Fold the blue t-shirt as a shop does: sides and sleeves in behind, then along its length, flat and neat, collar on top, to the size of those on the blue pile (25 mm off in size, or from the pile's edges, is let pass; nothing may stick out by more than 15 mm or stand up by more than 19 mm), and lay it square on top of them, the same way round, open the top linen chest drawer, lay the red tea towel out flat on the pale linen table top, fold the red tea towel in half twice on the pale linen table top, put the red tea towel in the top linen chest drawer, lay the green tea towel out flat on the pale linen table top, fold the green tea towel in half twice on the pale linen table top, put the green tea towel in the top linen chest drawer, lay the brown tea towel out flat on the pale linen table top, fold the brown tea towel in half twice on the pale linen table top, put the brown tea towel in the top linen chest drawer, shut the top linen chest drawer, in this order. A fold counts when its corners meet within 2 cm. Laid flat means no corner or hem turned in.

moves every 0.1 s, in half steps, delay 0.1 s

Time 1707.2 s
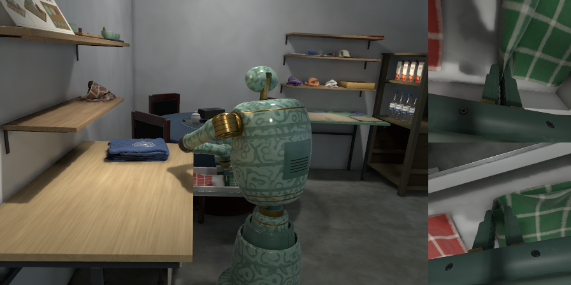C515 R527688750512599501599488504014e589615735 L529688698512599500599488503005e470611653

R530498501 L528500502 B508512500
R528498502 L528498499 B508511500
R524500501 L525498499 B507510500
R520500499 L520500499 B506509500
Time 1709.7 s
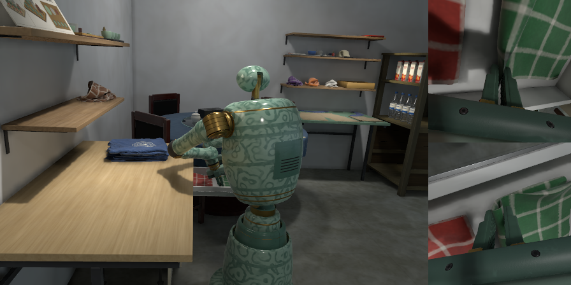C515 R518691750537593501593463503014e561613726 L521691698537593502593463503006e457618644

R500498500
R500498500
hold
L500502500500500500500
hold
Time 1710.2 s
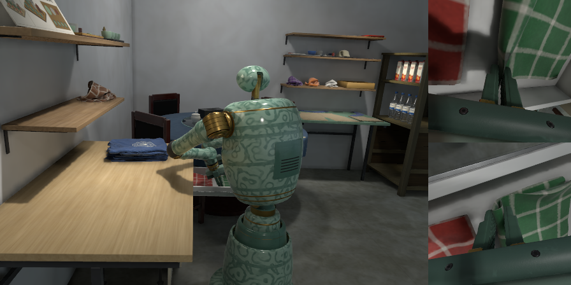C515 R518690750537593502593463503014e561613726 L520691698537593502593462503005e457618644

R499500499
hold
hold
hold
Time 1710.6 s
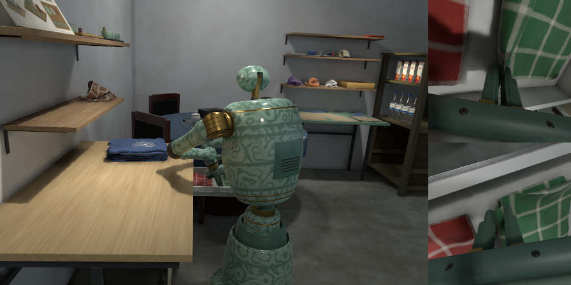C515 R518691750537593502593463503014e561613726 L520691698538593502592462503005e457618644

R507496501500500500510 L507498498499500501514
R513494501500500500514 L513496498499500501522
R513494501 L514496500
R510494498500500500508 L511494500500500500508
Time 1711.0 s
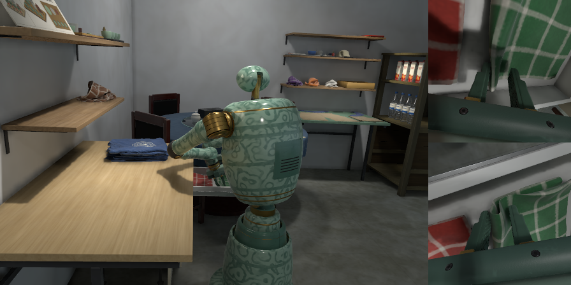C515 R520690751537593502593463503028e563613728 L522690698537593501593463504027e457618645

R507494498 L508494500
R508496500499500499508 L508496500500500500508
R510496501 L508496500
R508494500500500500500 L507494498
